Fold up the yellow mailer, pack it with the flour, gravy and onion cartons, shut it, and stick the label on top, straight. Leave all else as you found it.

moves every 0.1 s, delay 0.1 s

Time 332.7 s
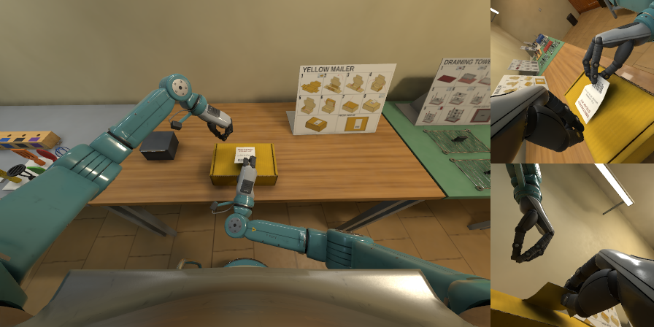C555 R500620336503537593532412534000t515541623i521550625m504552624e558606262 L477610357500599514400500500000t515459624i522449625m505451625e416572294 E500555

hold
hold
L518508499
L537515499
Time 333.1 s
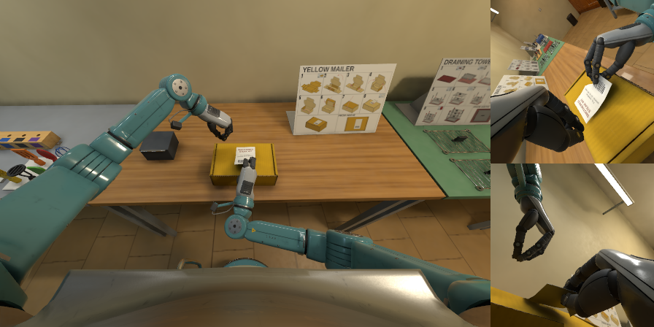C555 R500620336503537593532412534000t515541623i521550625m504552624e558606262 L480611357500599514400500500000t515459624i522449625m505451625e418572295 E500555

L546518498
L543517498
L532517498
L521517499
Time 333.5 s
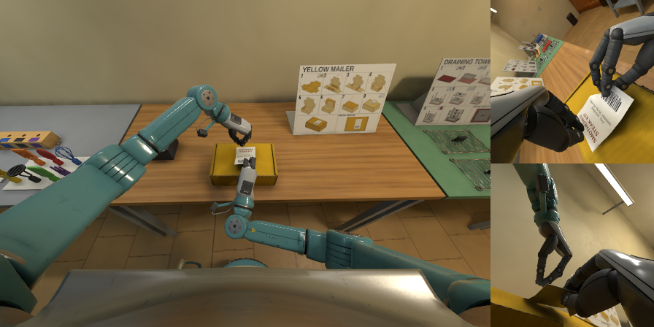C555 R500620336503537593532412534000t515541623i521550625m504552624e557606262 L497618357500599514400500500000t515459624i522449625m505451625e431574296 E500555

L510516500
L504514500
L500512500
L500510500
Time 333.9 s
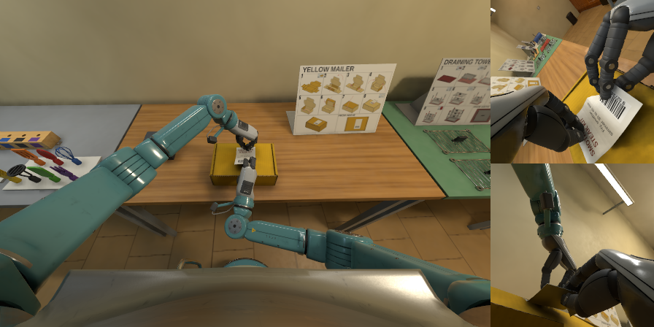C555 R500620336503537593532412534000t515541623i521550625m504552624e558606262 L500624357500599514400500500000t515459624i522449625m505451625e434576296 E500555

L499508500
hold
Rt501506498 Lt502485495i499508497m500504498
Lt503474488i498515493m500507495
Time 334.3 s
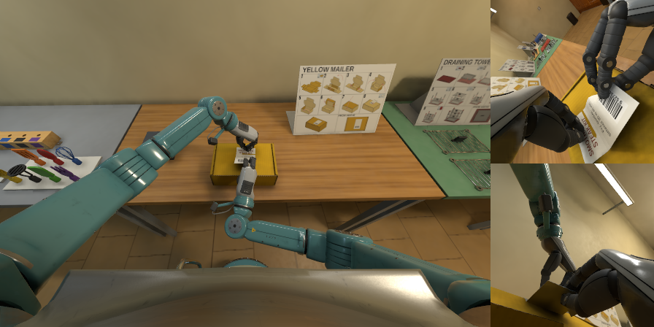C555 R500620336503537593532412534000t516541623i521551625m504552624e558606262 L500624357500599514400501500000t515459624i522451625m505451625e434576296 E500555

Lt504469484i497519490m500509494
L498508501
Rt501507498i499494498m501497499 Lm502508496
Rt501506498 Lt507473486
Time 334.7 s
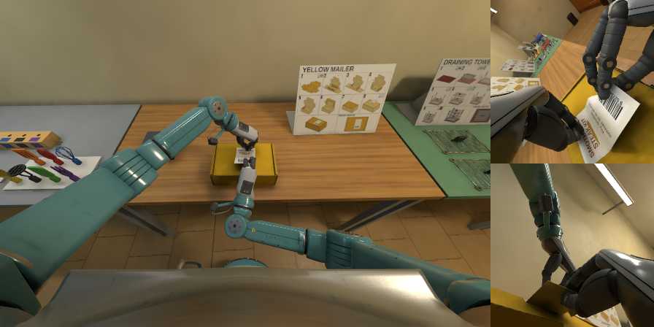C555 R500620336503537593532412534000t515541623i521551625m504552624e557606262 L501624357501599514400501500000t512455622i521453624m502452624e435576296 E500555

L497508500
hold
Rm500498498
Lt505477488i499515492m500507495
L497509496t504484493i500509496m500504498
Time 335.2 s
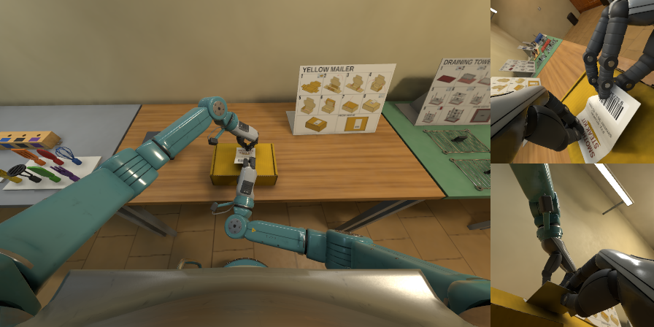C555 R500620336503537593532412534000t516541623i521550625m505552624e558606262 L501624357501599514400501500000t513455623i521453624m505451625e435576296 E500555

L497509493t503492496i501504498m499501499
L497509489t502500499i501499501m500499501
L497509488t501502500i500496502m499498501
L498509488m500498501
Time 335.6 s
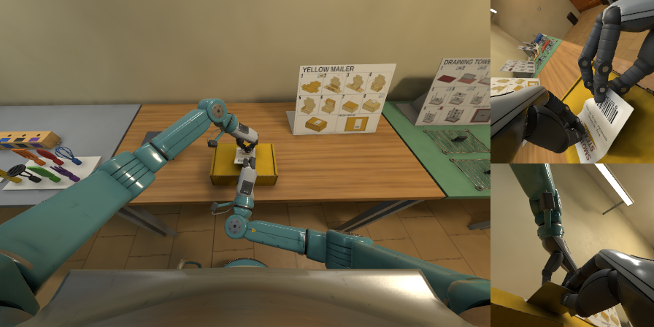C555 R500620336503537593532412534000t515541623i521551625m504552624e558606262 L500624354501599515400501499000t513458623i522454624m503450625e433578295 E500555

L498509488t501499499m500499500
L498510488t502493497i500499500m500502499
L498510488t504480492i499507496m501506497
Rt501507497i499493497m500497499 L498509489498501501500t506470486i498514492m501510495
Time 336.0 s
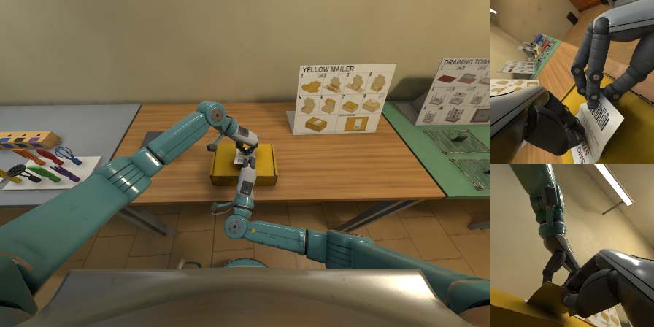C555 R499620336502537593532412534000t515540623i521551625m504552624e558606262 L500625351501599516400501499000t512458622i522455623m503450625e430580293 E500555

Rt501510497i499492497
Rt501511496 Lm502509495
L498508498t507476488i499513493
hold
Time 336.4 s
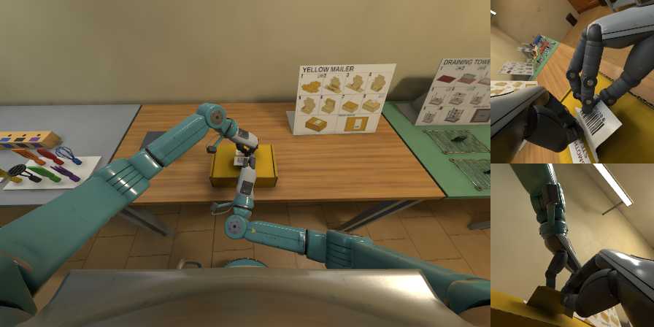C555 R499620336502537593532412534000t515540623i521551626m504551624e558606262 L500625349501599515400501500000t511453621i520456622m502450625e429581292 E500555

R501503500 L498510499t507479490i500511495m502508496
R501504497 L498511498t505487493i501506497m502506497
R501504495 Lt504494497i502501500m501503499
R501503496 L498512498t502502500i502495502m501500500
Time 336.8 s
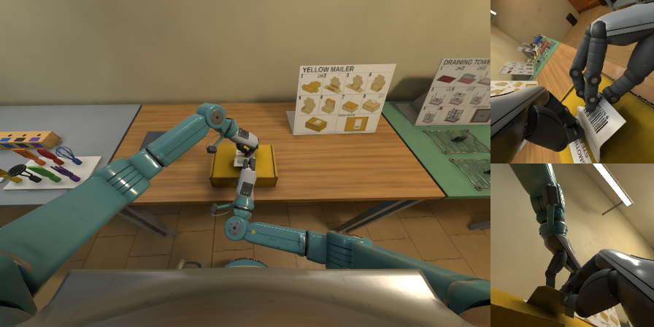C555 R499620335502537593532412534000t515540623i521551626m504551624e558606262 L501625350501599516400501500000t512453621i522457622m503450624e429581292 E500555

R501503497 Lt501504501i501492504m500499502
Lt503492496i500499500m501503499
Lt505479491i498508496m501507497
Lt506474487i498511493m501509495
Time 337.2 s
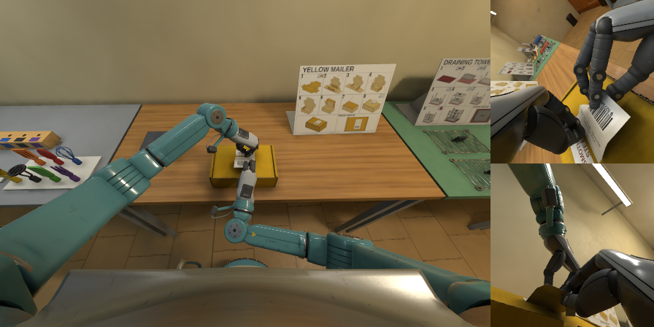C555 R500621333503537593532412534000t515541623i521551626m504551624e558607261 L501625350501599515400501500000t511454621i521458622m503450624e429581292 E500555

R501501501t501507498i499494498m500499500 Li499511494m502509496
R501500501t500502499i500498499 Li500511494
R501499501t500499500i500501500m500501500 Lt508477488
R500498501t500499500
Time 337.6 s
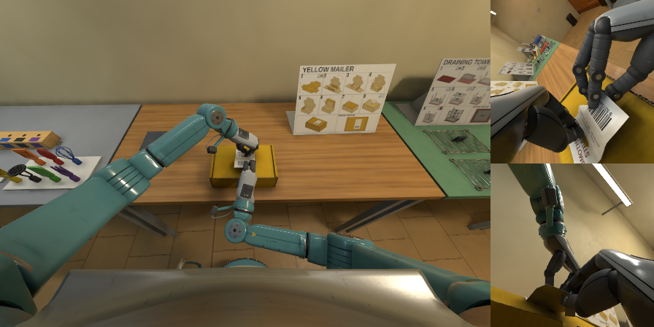C555 R500621333503537593532412534000t515540623i521551626m504551624e558607261 L501625350501599515400501500000t511452621i520458622m503450624e429581292 E500555

R500497501t500498500i500502500m500503500 Lt506483492i501507496m502507497
R500497501t500498500i500503500m500503500 Lt504490496i502502499m501504499
R500497501t500494500i500508500m500506500 Lt505498499i504497502m500502500
R500497501t500487501i500515501m500511501 Lt505504501i505494503m500500501
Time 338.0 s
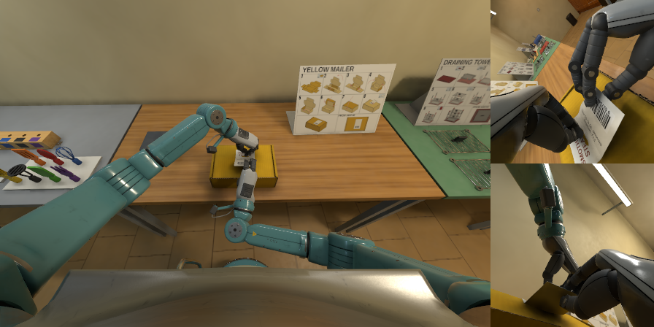C555 R500619333503537593532412534002t515537624i521554625m504554624e559607261 L500625350501599516400501500000t511453621i520457622m503449624e429581292 E500555

R500497500t500485500i500512500m500510501 Lm500499502
R499498496t501487500m500507501 Lt502503500i503492503m500498502
R499499491t502491500 Lm499498502
R498499487 Lt501503500m499497502
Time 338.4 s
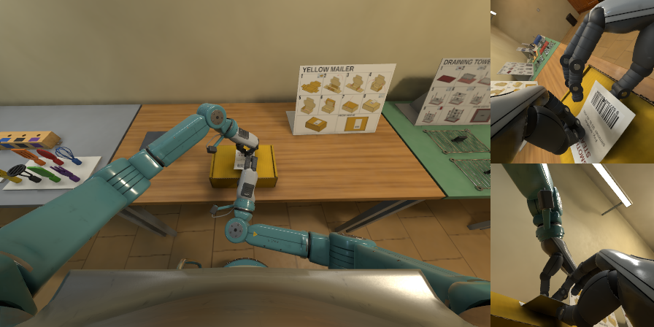C555 R500618333503537593532412534030t513521624i521566626m504565625e559607261 L501625349501599515400501500000t512455621i522458622m503450624e429580292 E500555

R498499485t502500500m500501500e502501496 Lt501503501i503491504
R498499484t502502499
R498499484t501504499 Li504491504
R498499484t501505499
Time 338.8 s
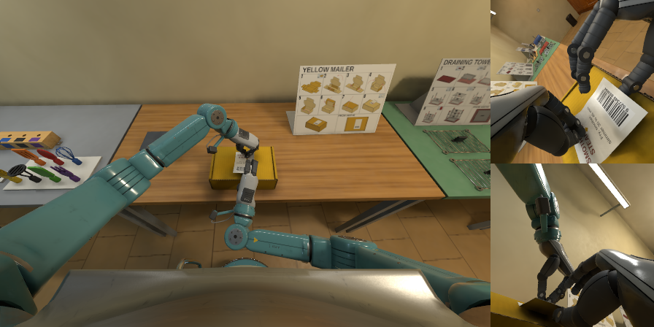C555 R500618328503537593532412534034t516518625i521567625m504566625e560607259 L501625349501599514400501500000t512456620i522458623m503450624e429581292 E500555

R498499483t500506499 Lt500503500
R499500485t500506500 Lm499497502
R500501490t499505501 Li504491503
R500501490 Lt500503501
